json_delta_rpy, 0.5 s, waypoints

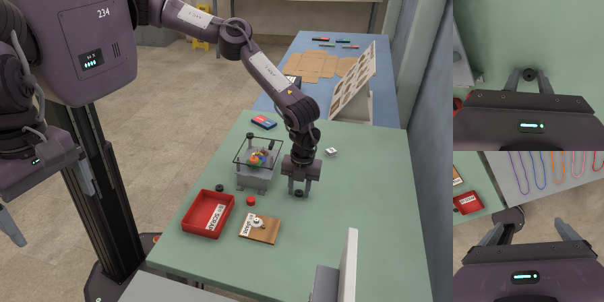R 417 -359 360, 0 0 -100, 0 -100 0, 110. L 605 228 15, 0 0 -100, 98 21 0, 38. Base. Camera 845 -512 711, -46 68 -58, 85 53 -5

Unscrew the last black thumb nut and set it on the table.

{"right": {"position": {"x": 0.0, "y": 0.3, "z": 0.1}, "rotation": {"roll": -0.1, "pitch": -0.1, "yaw": 0.0}}, "left": {"position": {"x": -17.5, "y": 6.9, "z": 80.5}, "rotation": {"roll": 0.0, "pitch": 0.0, "yaw": -25.7}}, "base": {"forward": 0.0, "left": -0.1, "turn_left": 0.0}}
